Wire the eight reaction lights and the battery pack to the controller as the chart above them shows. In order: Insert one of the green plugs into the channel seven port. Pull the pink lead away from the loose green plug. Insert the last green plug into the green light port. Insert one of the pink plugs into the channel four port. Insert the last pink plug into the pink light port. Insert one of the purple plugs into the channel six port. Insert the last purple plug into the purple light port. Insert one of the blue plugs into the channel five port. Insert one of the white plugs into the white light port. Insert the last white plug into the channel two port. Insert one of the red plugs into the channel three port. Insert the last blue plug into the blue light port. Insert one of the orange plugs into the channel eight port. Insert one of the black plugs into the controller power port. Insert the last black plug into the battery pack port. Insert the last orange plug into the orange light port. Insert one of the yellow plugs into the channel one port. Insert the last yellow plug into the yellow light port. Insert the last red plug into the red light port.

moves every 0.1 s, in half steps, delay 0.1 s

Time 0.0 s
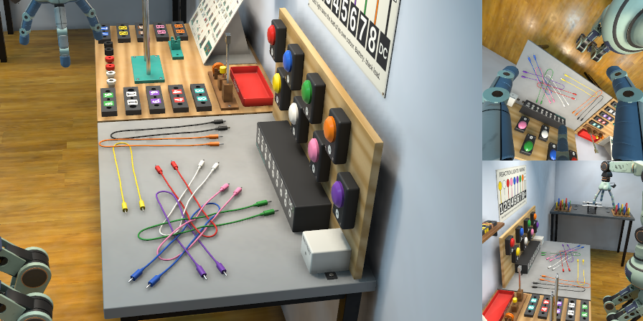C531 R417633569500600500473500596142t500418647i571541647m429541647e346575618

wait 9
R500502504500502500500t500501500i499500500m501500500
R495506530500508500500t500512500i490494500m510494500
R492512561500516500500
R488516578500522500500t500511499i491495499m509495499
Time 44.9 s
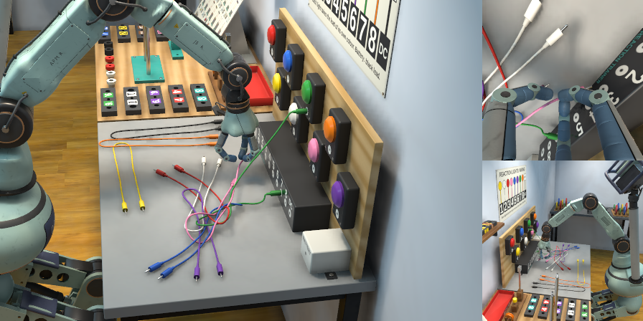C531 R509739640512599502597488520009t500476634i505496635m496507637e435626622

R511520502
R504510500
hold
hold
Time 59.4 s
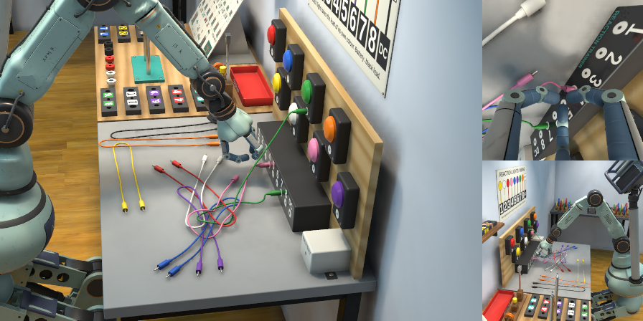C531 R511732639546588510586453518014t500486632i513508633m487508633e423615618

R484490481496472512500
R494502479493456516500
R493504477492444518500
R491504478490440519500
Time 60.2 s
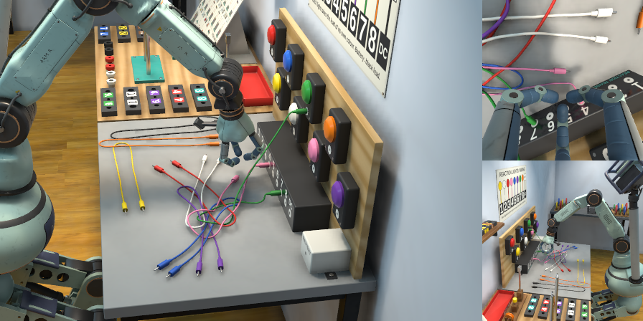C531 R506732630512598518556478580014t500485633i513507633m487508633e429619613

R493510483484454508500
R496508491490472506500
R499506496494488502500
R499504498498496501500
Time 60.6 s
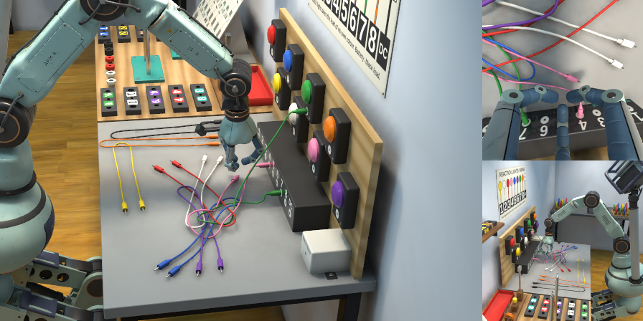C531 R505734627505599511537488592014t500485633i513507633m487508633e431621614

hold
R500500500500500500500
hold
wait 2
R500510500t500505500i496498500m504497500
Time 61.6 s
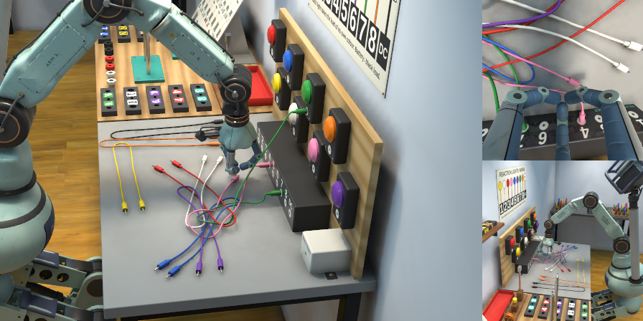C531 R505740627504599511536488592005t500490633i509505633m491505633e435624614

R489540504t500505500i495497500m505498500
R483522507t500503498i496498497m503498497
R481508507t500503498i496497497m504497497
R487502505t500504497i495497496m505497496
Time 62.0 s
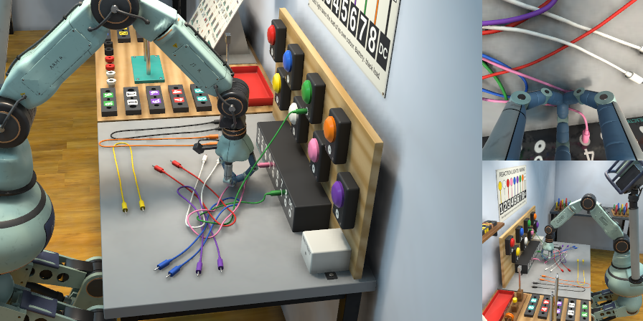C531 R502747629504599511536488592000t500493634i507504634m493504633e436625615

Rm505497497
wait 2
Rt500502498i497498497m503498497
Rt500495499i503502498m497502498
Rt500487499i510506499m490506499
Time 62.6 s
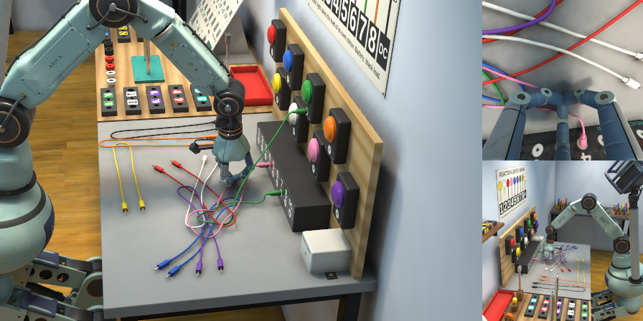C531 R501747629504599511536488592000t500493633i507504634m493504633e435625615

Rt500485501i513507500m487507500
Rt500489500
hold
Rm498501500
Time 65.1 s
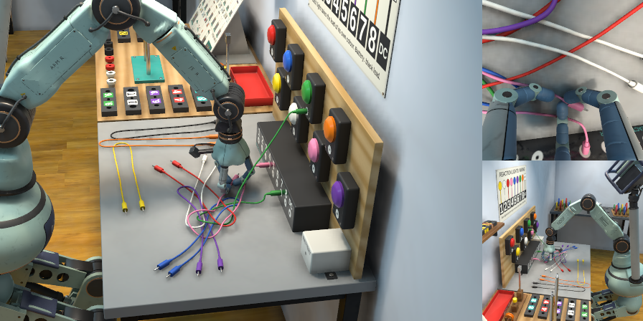C531 R501750629504599511536488593011t500478632i509504635m491504635e437626615

Ri488495494m512496494
hold
hold
Ri489497493
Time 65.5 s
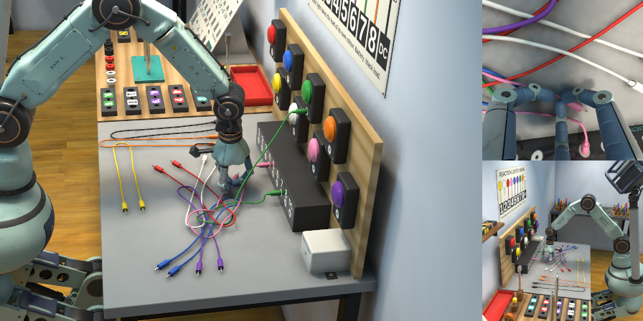C531 R501750629504599511536488593010t500477632i507502636m492502636e437626615

hold
hold
R500500500
R500490500
R496470495
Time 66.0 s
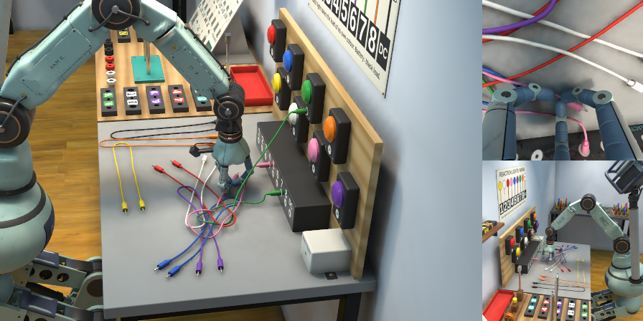C531 R501749629504599511536488593010t500477633i508501636m492501636e436626615

R489448489500504500500
R475426473502514499500
R461412460502526499500
R455406445502538499500
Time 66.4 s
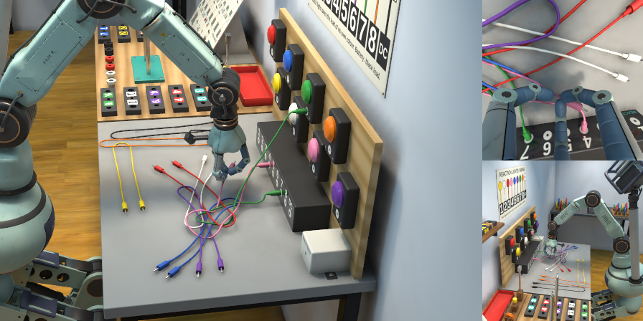C531 R496734623506599512545487588010t500477633i508501636m492501636e425616613

R459410432504544499500
R477416419504546499500
R503424409502546499500
R535444409502546499500
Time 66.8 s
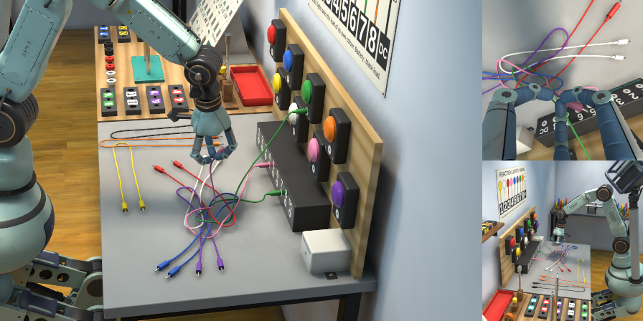C531 R491716607512599511572484568010t500477633i508501636m492501636e411608609

R562462416502546499500
R587494447502546499500
R606522480499546498500
R614538507499546496500
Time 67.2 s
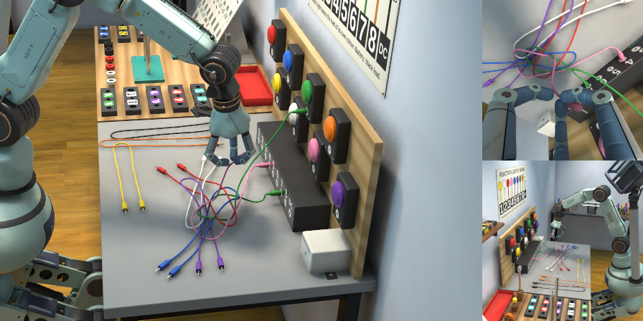C531 R509713595515598508590483539010t500477633i508501636m492501636e422614605

R611540519500542496500
R599530523500526496500
R583518521
R558508516
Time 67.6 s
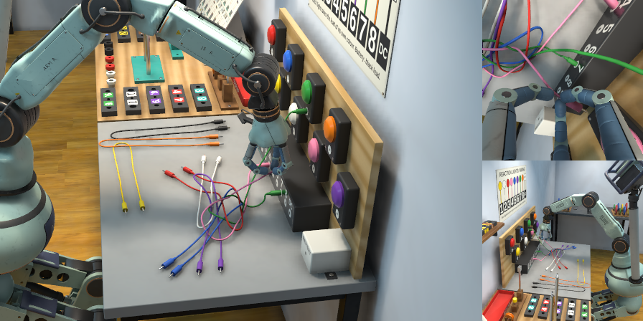C531 R530719598518598504596482520010t500477633i508500636m492501636e438627605

R538504509
R519500503
R505500502499502498500
hold
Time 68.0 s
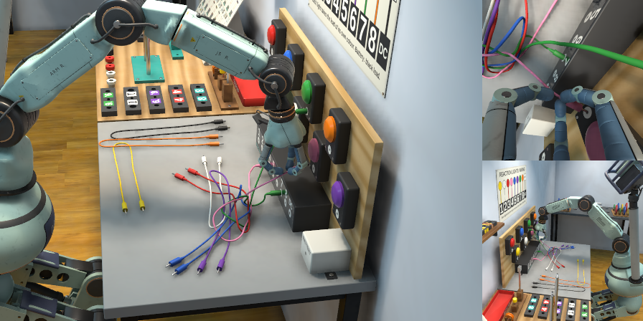C531 R535720600519598504596481520010t500477633i508500636m492501636e441631605

hold
hold
hold
R504502499
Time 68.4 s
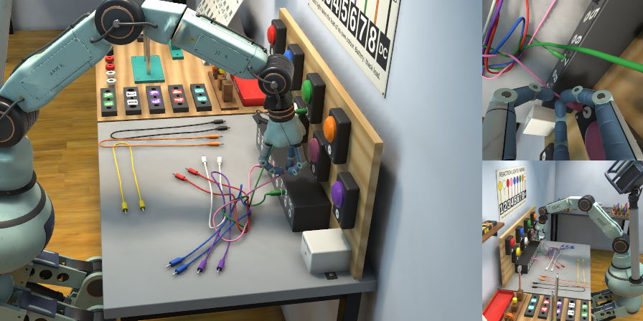C531 R535720600519598504596481519010t500477633i508500636m492501636e441630605

R507506495
R510508494
R513508495
R513508495
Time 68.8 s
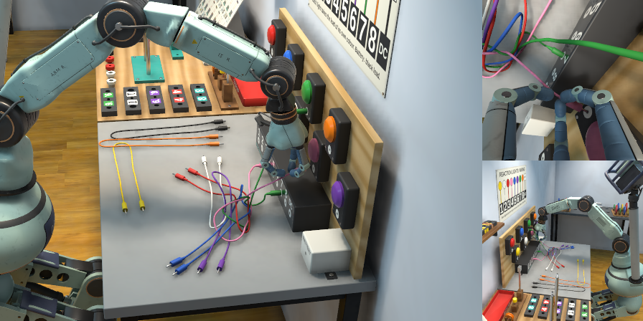C531 R537721599519598504596481519010t500477633i508500636m492501636e443633604

R511508496
R508500499
R505494502
R503490503
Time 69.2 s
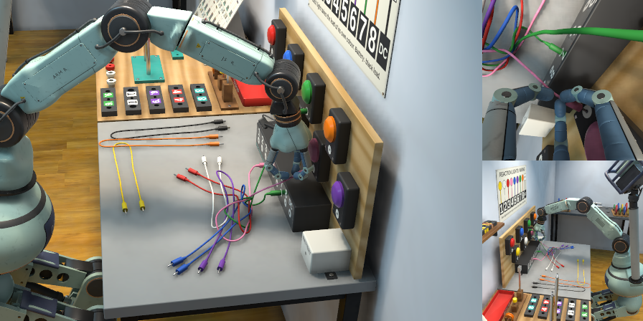C531 R539722598519598504596481519010t500477633i508499635m492500635e445634604

R503488503501500497500
R505486502502498493500
R509486501503498486500
R514488503505500479500
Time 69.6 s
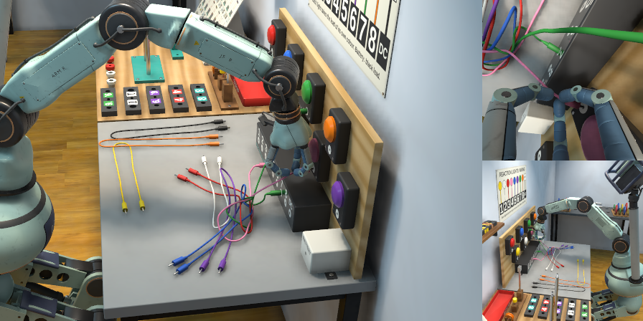C531 R539719599523597505595476520010t500476633i508498635m492498635e443632604

R519492505506500472500
R522496506507500467500
R526494505507500467500
R529494504505500479500i489505496m511506496
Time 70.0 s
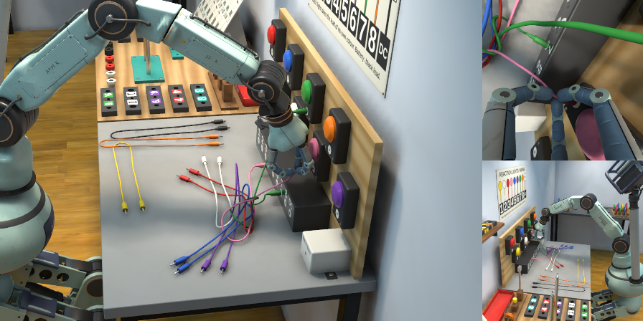C531 R543718600543590510588456518014t500475634i508495634m492494634e438627604

R527496504501500491500
Ri488506496m512506496
R521496505
hold
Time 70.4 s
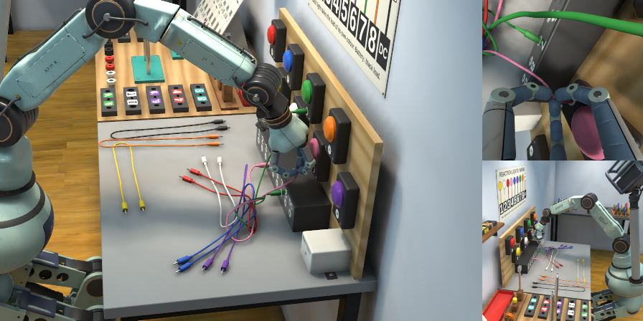C531 R544718600545589510587454518018t500474634i508491632m492491632e438627604

hold
hold
hold
hold
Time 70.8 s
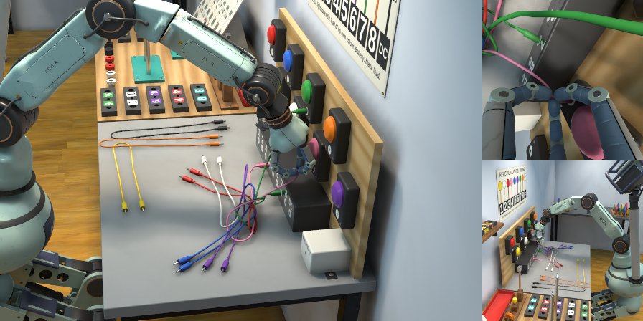C531 R544718600545589510587454518018t500474634i508491632m492490632e438627604

hold
R504498500
R492500497
R486500497
R486500497
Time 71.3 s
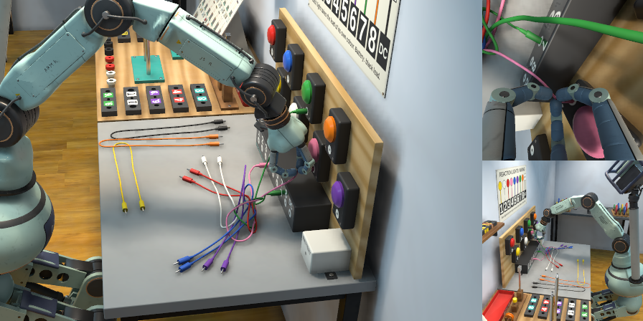C531 R542718599546588510586453518012t500476633i508496635m492496635e436625604

R490500497
hold
hold
hold
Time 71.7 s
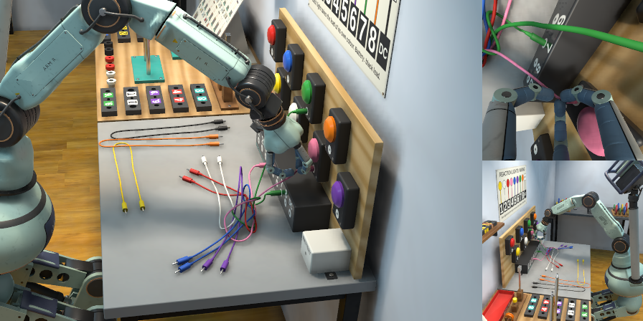C531 R541719599546588510586453518010t500477633i508500636m492500636e435624604

hold
hold
Rt500501499i513512495m487512495
Rt500500499i516514494m484514494
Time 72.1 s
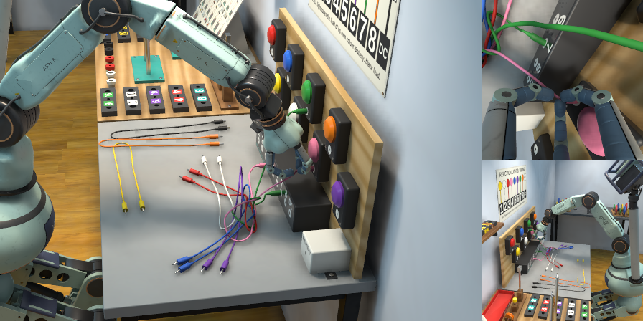C531 R541719599546588510586453518010t500477633i508501636m492500636e435624604

R500494500i516515494m483515494
R498492501i507505499m493506499
R493482498i500500502m500500502
R486470497i497497502
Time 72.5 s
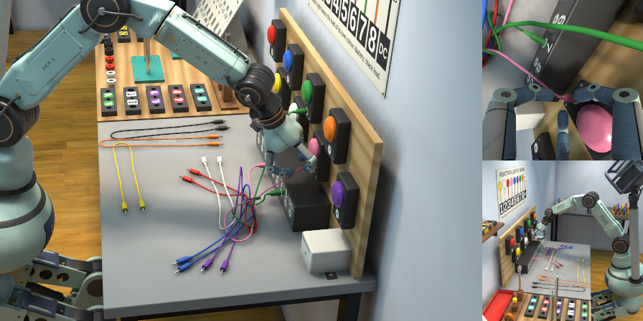C531 R541717599546588510586453518035t500477632i523514630m477514630e434623604

R472452494
R460446490500502500500
R456470476501510502500m501499500
R460502464500522504500
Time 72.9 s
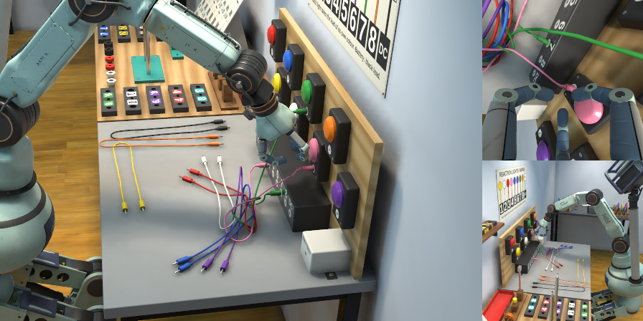C531 R534707597547588509586452517031t500477632i520512632m479512632e426616604

R459518456499542509500
R456522453501560513500
R455522451503566512500
R456522448503568512500
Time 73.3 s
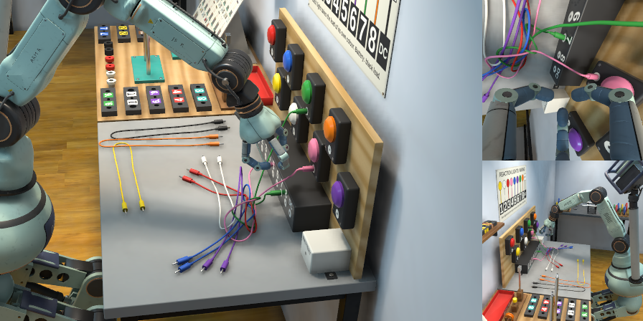C531 R524711587541591495590458486030t500477632i520512632m480511632e422614605

R456522448503568514500
R456522448505570513500
R456522448506568510500
R455522447508568510500
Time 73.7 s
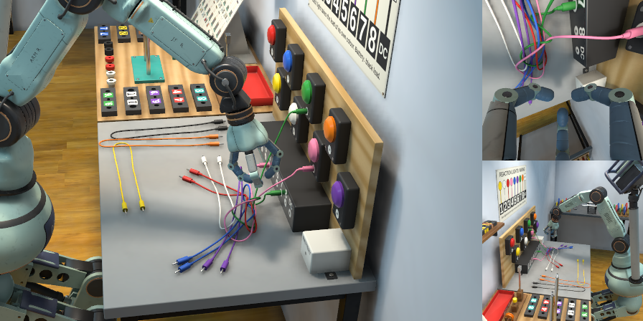C531 R514716575526594481574467441030t500477632i520512632m480511632e424615603

R456522448510568509500
R455524447509570507500
R455526447511568506500
R456526448512566504500
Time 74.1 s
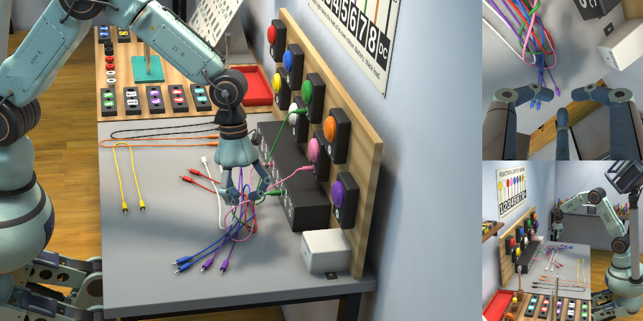C531 R504721564510597478536476410030t500477632i520512632m480511632e426617599

R456528448511566502500
R459532451511566502500
R467536459511558500500
R475538469508544499500
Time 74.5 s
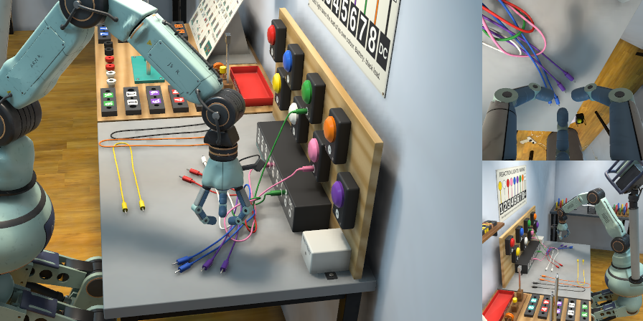C531 R495728553499599486489485402030t500477632i520512632m480511632e429620593

R482534481504526500500
R492526490
R496514495
hold
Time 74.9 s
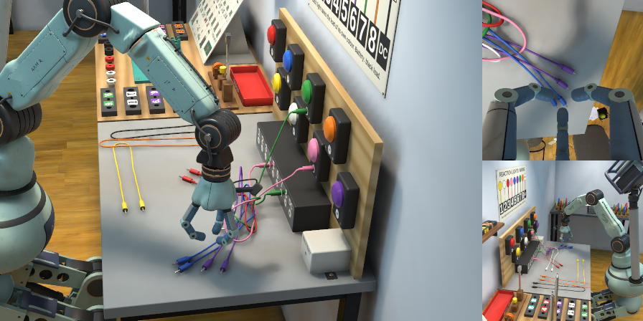C531 R492734549497599489473488404030t500477632i520512632m480511632e431622590

hold
hold
R502518506
R504536509
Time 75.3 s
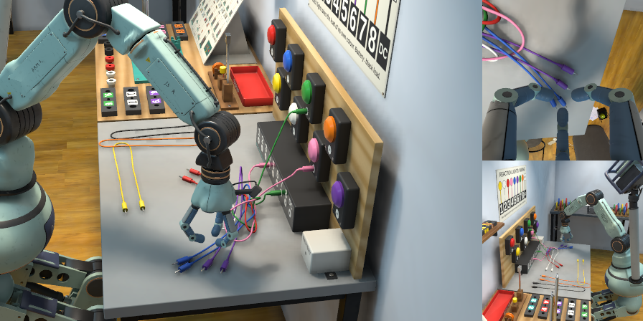C531 R492736550497599489473488404030t500477632i520512632m480511632e431623590

R504546511498502501500
R504550511
R502546510
R500540506
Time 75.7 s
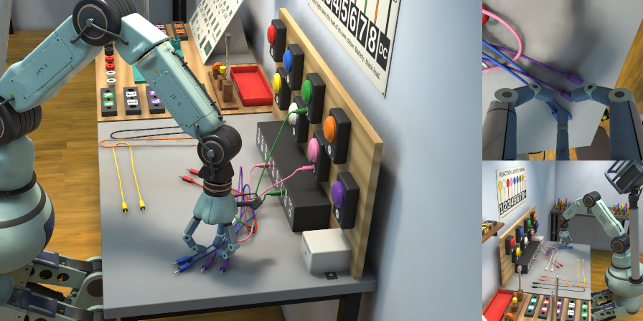C531 R492746552496599488472487405030t500477632i520512632m480511632e436627589

R501528502
R500518500
R500510500i500500501
Rt500500501
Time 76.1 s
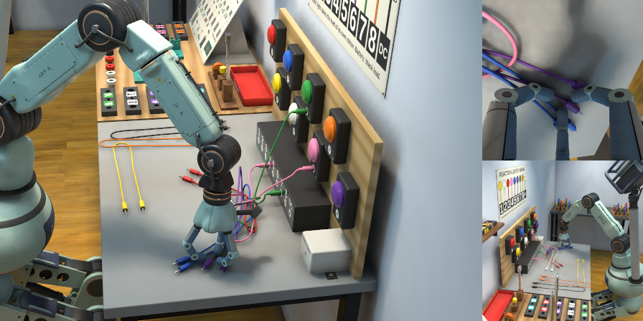C531 R492750552497599488472487405029t500477632i518512631m480511632e437629589

hold
Ri503499503
Ri493494502m508496502
hold
